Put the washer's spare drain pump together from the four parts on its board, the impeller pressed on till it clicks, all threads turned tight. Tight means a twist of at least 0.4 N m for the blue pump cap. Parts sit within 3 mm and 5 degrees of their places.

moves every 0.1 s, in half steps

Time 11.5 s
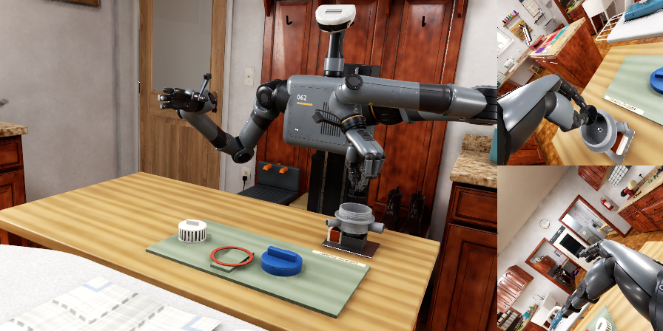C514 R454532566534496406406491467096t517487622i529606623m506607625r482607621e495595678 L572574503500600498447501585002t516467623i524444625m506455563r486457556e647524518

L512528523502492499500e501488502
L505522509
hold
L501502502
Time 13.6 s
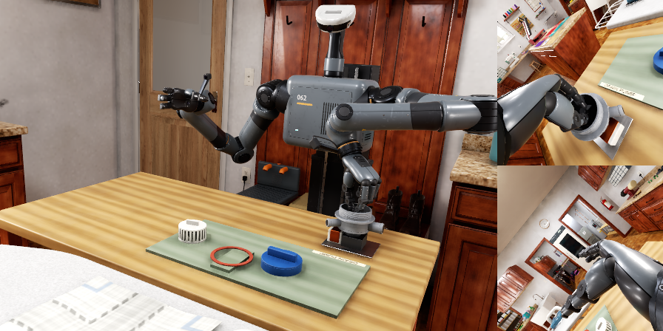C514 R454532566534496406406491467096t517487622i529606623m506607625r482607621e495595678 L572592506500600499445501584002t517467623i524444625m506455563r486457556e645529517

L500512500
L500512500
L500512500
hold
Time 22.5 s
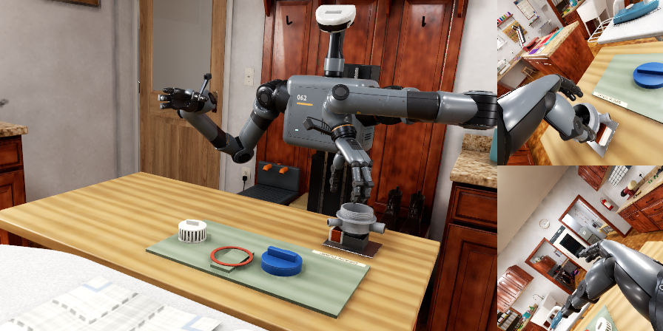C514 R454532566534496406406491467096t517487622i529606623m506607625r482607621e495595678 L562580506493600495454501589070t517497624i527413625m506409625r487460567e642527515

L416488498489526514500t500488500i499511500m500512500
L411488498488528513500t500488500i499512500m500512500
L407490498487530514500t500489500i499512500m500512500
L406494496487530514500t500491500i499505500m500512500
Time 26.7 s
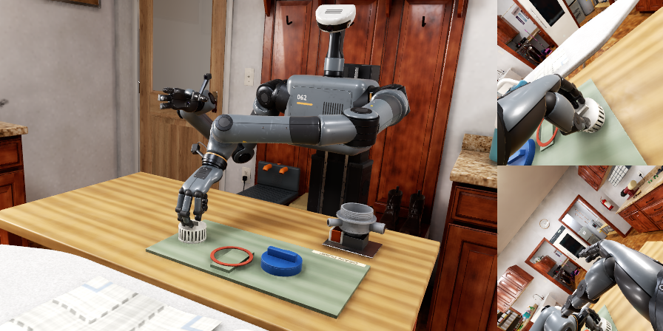C514 R454532566534496406406491467096t517487622i529606623m506607625r482607621e495595678 L470602501500600500548500588028t517476624i526431624m506431625r487460567e571542519

Lt500495500i500504500m500505500
L499504498m500505500
Lt500495500i500504500m500505500
Lt500495500i500504500m500505500
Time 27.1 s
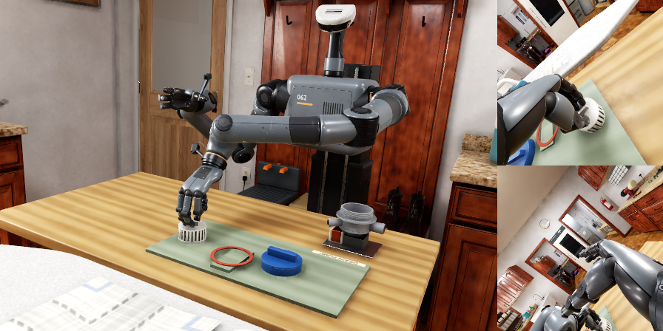C514 R454532566534496406406491467096t517487622i529606623m506607625r482607621e495595678 L469602501500600500548500588018t517471624i525435624m506437625r487460567e571542519

Lt500495500i500504500m500505500
L502504499t500495500i500504500m500505500
Lt500494500i500502500m500505500
Lt500494500i500499500m500505500
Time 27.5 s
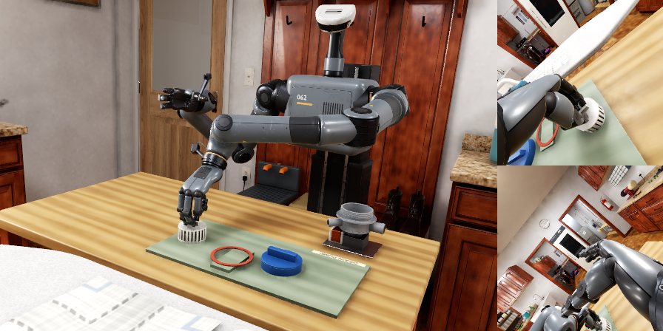C514 R454532566534496406406491467096t517487622i529606623m506607625r482607621e495595678 L470602501500600500548500588009t517466624i525438625m506443625r487460567e571542519

Lt500494500i500499500m500501500
Lt500494499
L500498500i500502499m500503498r500500499
L499492498t501488495i499507498m500508496r500500497
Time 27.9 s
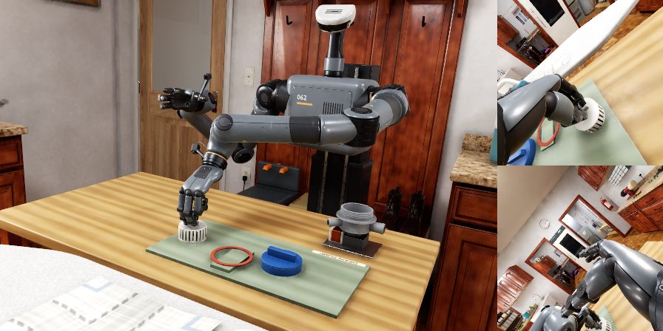C514 R454532566534496406406491467096t517487622i529606623m506607625r482607621e495595678 L470602501500600500548500588004t517461624i525438624m506444625r487460567e571542519

L499486498t502481492i499511497m500512495
L500484500t503478490i499511496m500512494r500500497
L501474502i499510497r500500497
L501464502r500500497
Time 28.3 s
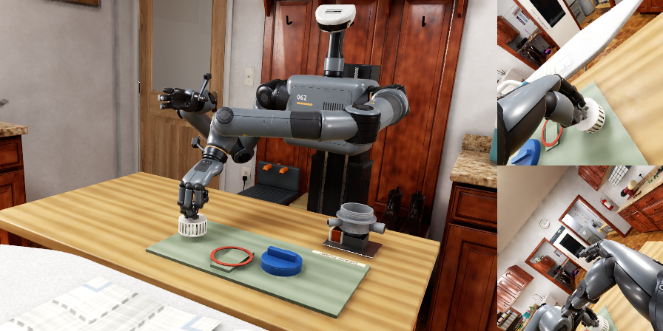C514 R454532566534496406406491467096t517487622i529606623m506607625r482607621e495595678 L470597501500600500548500588001t517460623i525440624m506445624r487460562e571540519

L500462500r500500497
L500466500r500500497
L500478500
Lt502480491r500499497
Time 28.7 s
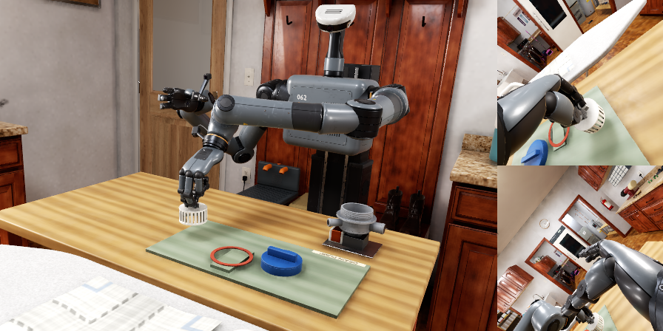C514 R454532566534496406406491467096t517487622i529606623m506607625r482607621e495595678 L470590501500600500548500588000t517459623i525440624m506445624r487460559e571537518

hold
hold
Lr500499499
L503500501
L519494502500494500500
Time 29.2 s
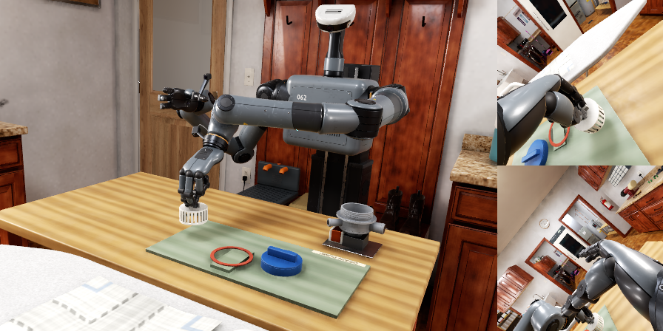C514 R454532566534496406406491467096t517487622i529606623m506607625r482607621e495595678 L470590501500600500547500588001t517460623i525440624m506445624r487458557e572537518

L537486501500488500500
L557478502500482500500
L574470505500476500500
L586466506500472500500
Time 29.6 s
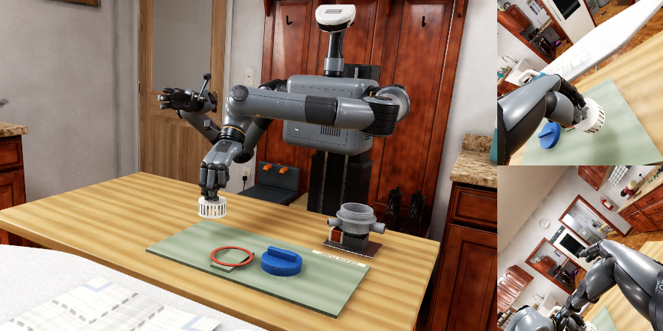C514 R454532566534496406406491467096t517487622i529606623m506607625r482607621e495595678 L484584502499600499533501594001t517460623i525440624m506445624r487458557e580534513

L593466506499470498500
L598468506499470498500e562482480
L598468506500470500500
L599472505500468500500
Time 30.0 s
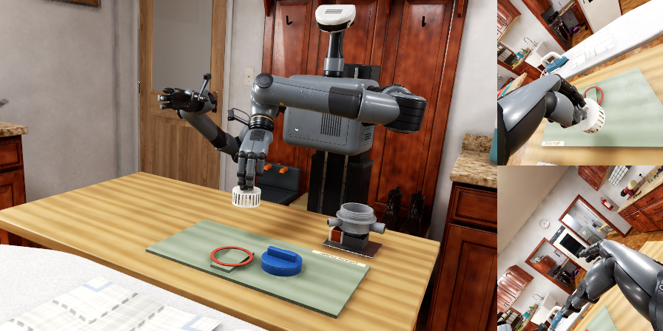C514 R454532566534496406406491467096t517487622i529606623m506607625r482607621e495595678 L505577503498600498511502599001t517460623i525440624m506445624r487458557e594530509

L599474505499468498500
L599476505501468497500e563472495
L599480505502466499500e565448500
L602484506502466499500e564434508
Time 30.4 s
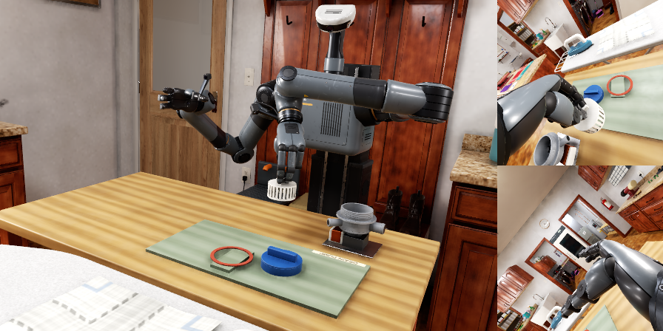C514 R454532566534496406406491467096t517487622i529606623m506607625r482607621e495595678 L526572504498600497486502599001t517460623i525440624m506445624r487458557e608523508

L602488506502466499500e568430515
L602492506502466499500e570444518
L604496505502466499500e571468520
L604500505502468499500
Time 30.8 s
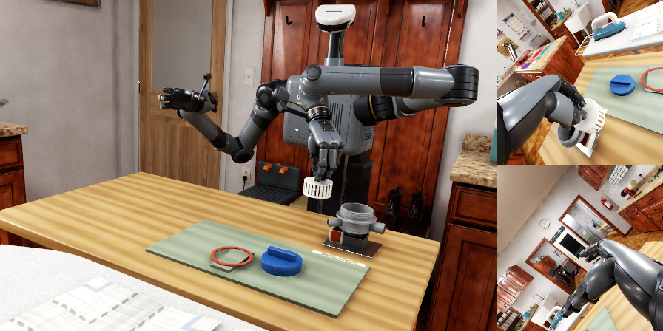C514 R454532566534496406406491467096t517487622i529606623m506607625r482607621e495595678 L549570505498600497462502593001t517460623i525440624m506445624r487458557e624513511

L602504506502468499500
L595508505502468499500
L583514505502472499500
L560520503501480497500
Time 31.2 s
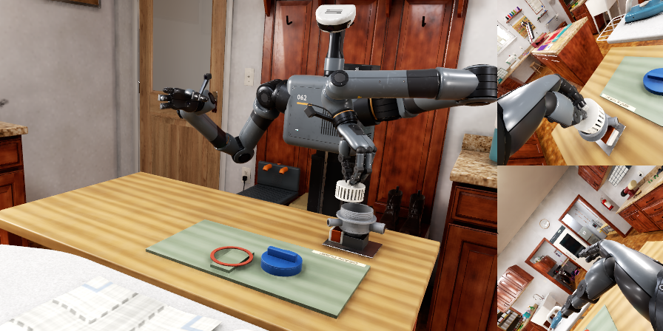C514 R454532566534496406406491466096t517487622i529606623m506607625r482607621e495595678 L568572506498600497443501582001t517460623i525440624m506445624r487458557e640512517

L537524501501488497500
L518518500500494500500
L504508500500498500500
hold
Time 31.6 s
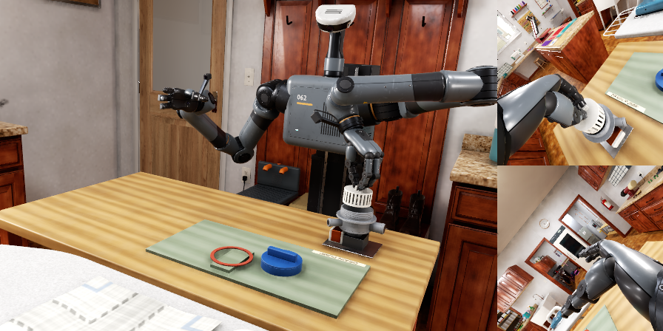C514 R454532566534496406406491467096t517487622i529606623m506607625r482607621e495595678 L572574506499600497440501580001t517460623i525440624m506445624r487458557e643512519

hold
L503510501
L507518501501500502500
hold
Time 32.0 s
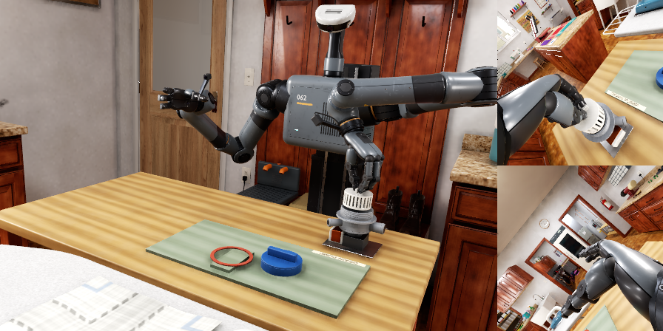C514 R454532566534496406406491467096t517487622i529606623m506607625r482607621e495595678 L572577507498600498440501580001t517460623i525440624m506445624r487458557e644513519

L502504499499500503500
L500502500
hold
hold
L500504500
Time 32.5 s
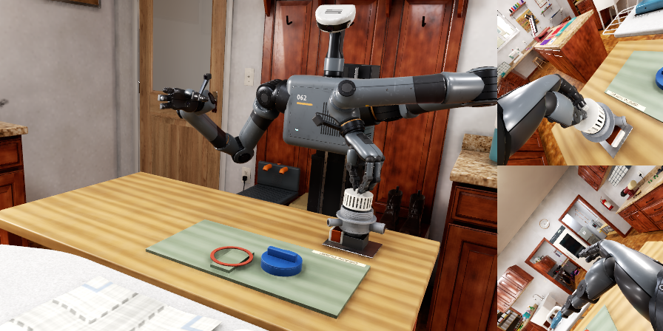C514 R454532566534496406406491467096t517487622i529606623m506607625r482607621e495595678 L572577507497600497440500580001t517460623i525440624m506445624r487458557e645513519

L500506500
L500508500
L500510500
L500512500t502480492i499510496m500511495r500499500
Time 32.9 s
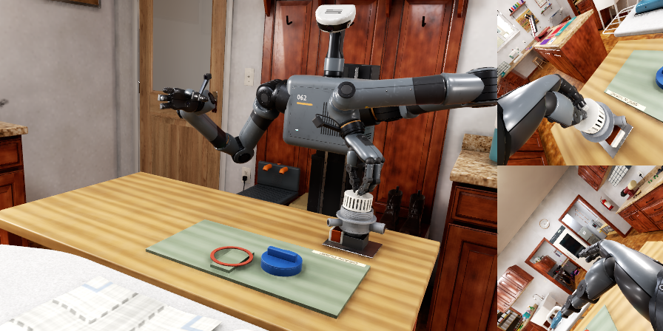C514 R454532566534496406406491467096t517487622i529606623m506607625r482607621e495595678 L572578507497600497440500580001t517460623i525440624m506445624r487458557e644513519

L500512500
hold
L497510499
L497510499
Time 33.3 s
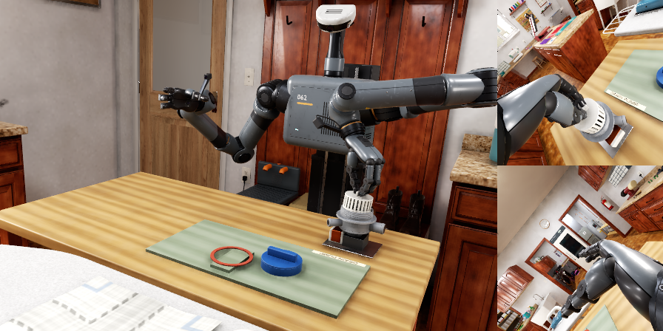C514 R454532567534496406406491467096t517487622i529606623m506607625r482607621e495595678 L573578507497600497440500580000t517459623i525440624m506445625r486457557e644513519

hold
L497508499
L497502499
L497496499
L500492500
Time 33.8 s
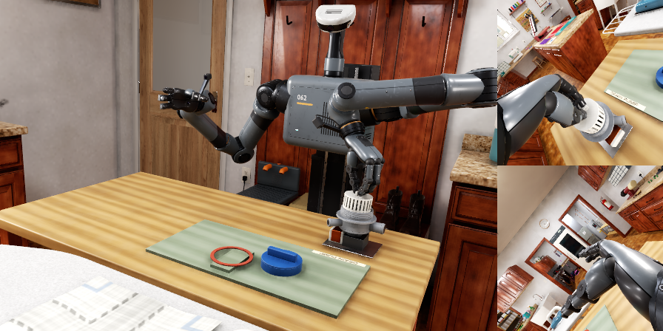C514 R454532566534496406406491467096t517487622i529606623m506607625r482607621e495595678 L572578507497600498440500580001t517460623i525440624m506445625r486457557e644513519

L502492499
hold
hold
hold
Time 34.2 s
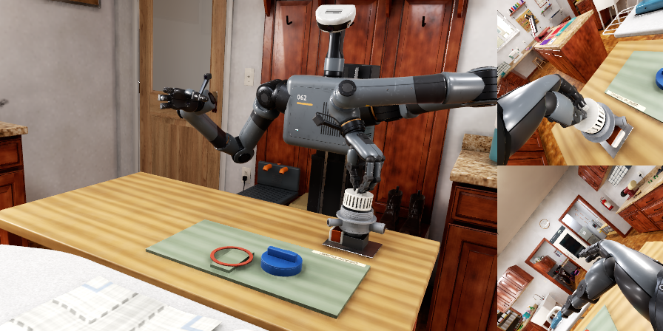C514 R454532566534496406406491467096t517487622i529606623m506607625r482607621e495595678 L572577506497600497440500580001t517460623i525440624m506445625r486457557e645513519

L503504501
L505506502500498500500
L504508503
L501510502
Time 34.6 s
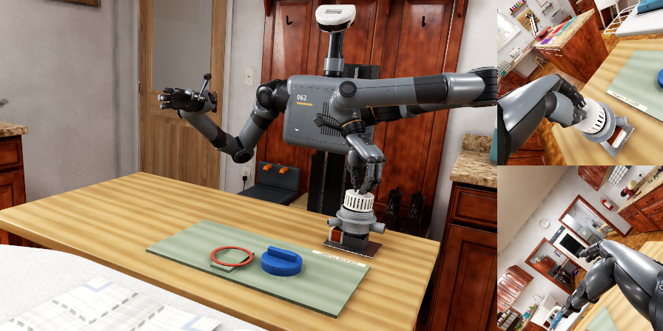C514 R454532566534496406406491467096t517487622i529606623m506607625r482607621e495595678 L573577507497600497440500580001t517460623i525440624m506445625r486457557e645513519

L498512501
L498512501
L500508500t502481492m500512493
hold
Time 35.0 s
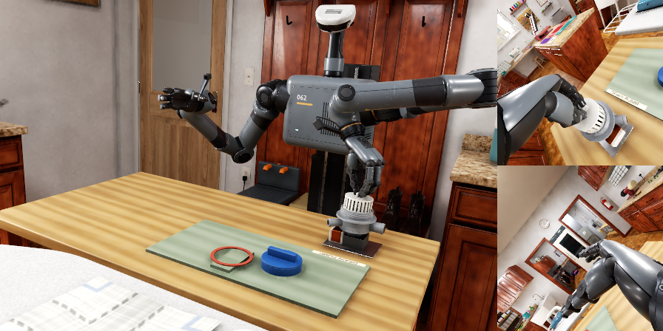C514 R454532566534496406406491467096t517487622i529606623m506607625r482607621e495595678 L573579507497600498440500580001t517460623i525440624m506445625r486457557e645514519

hold
L500502500
L500504500
L500514500
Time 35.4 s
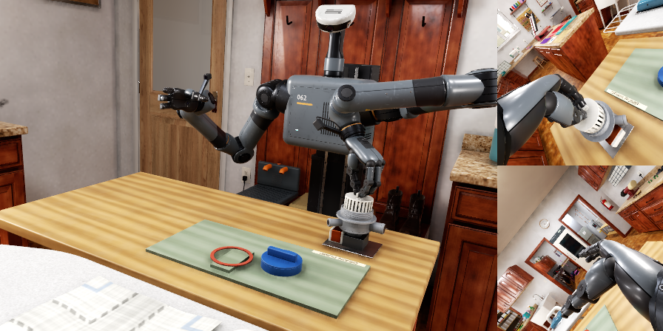C514 R454532566534496406406491467096t517487622i529606623m506607625r482607621e495595678 L573579507497600497440500580000t517460623i525440624m506445624r486457557e645514519

L499526498
L497534499
L498536501
L500532500
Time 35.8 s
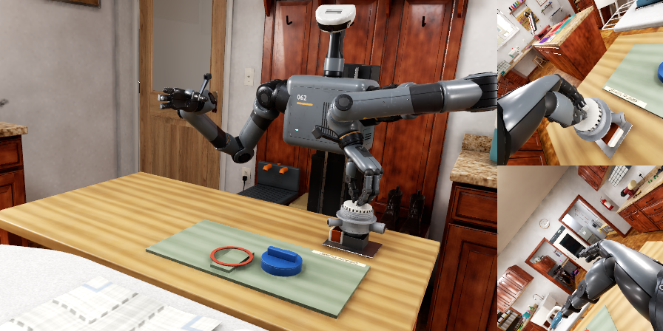C514 R454532566534496406406491467096t517487622i529606623m506607625r482607621e495595678 L573586507497600498440500580000t517460623i525440624m506445624r486457557e643516518

L500528500
L500520500
L500514500
L500510500
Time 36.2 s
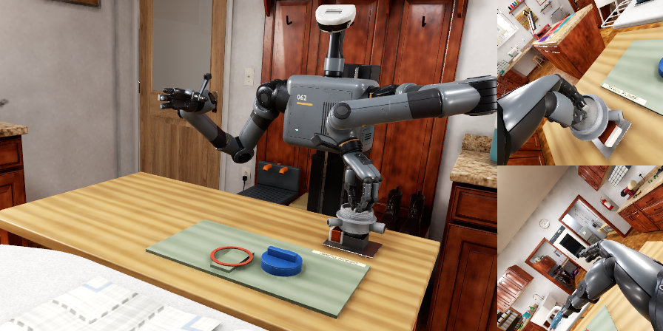C514 R454532566534496406406491467096t517487622i529606623m506607625r482607621e495595678 L573590507497600497440500580000t517460623i525440624m506445624r486457557e642518517

L501510502
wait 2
Lt501490496i500505498m500506497
Lt500499500i500501500m500501500
Lt500501500i500499500m500499500
Lt500501500i500498500m500498500
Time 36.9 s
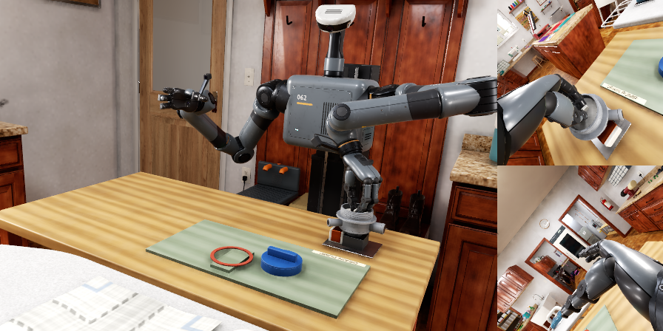C514 R454532567534496406406491467096t517487622i529606623m506607625r482607621e495595678 L573590507497600497440501580004t517461623i525438624m506444624r486457557e642518517

L500508500t500502500i500498500m500498500
Lt500503500i500497500m500497500
Lt500505500i500497500m500496500
Li500499500m500496500
Lt499505501i500501500
Lt499505501i500502500m500497501
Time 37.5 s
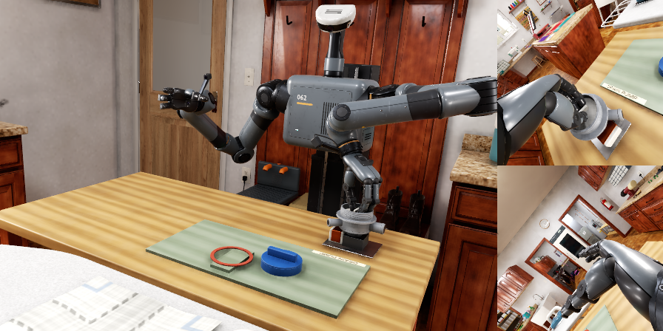C514 R454532566534496406406491467096t517487622i529606623m506607625r482607621e495595678 L573591507497600497440501580008t517463622i525436624m506441623r486457557e642518517

L500502500t499505501
L500494500t499505501
L502484499i500501500
L502476499t500501500i500502500r500501501
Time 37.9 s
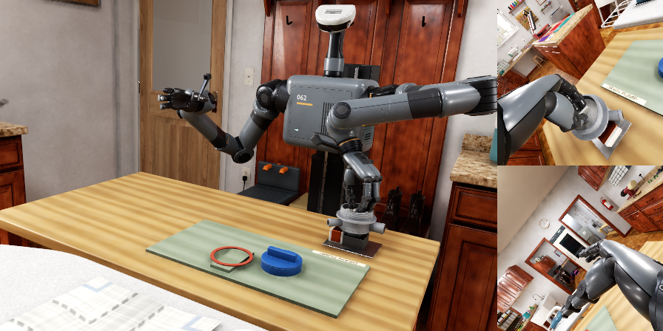C514 R454532566534496406406491467096t517487622i529606623m506607625r482607621e495595678 L573589507497600497440500580014t516468623i525438624m506438624r486457557e643517517

L501470502i500501500r500501505
L499464503r500503507
L500470500i500499500r500502507
L500486500r500501505
